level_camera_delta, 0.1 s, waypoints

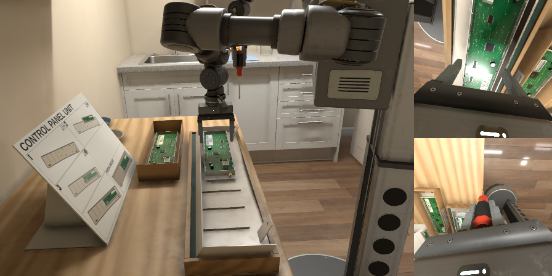R 126 236 1353, 1 100 0, 96 -1 29, 28. L 19 424 1014, 1 100 -1, -100 1 -3, 91. Base. Camera 516, -1 38 92, 100 3 0

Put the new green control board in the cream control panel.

R499500497500493500472 L496458483500501500500 B500500500
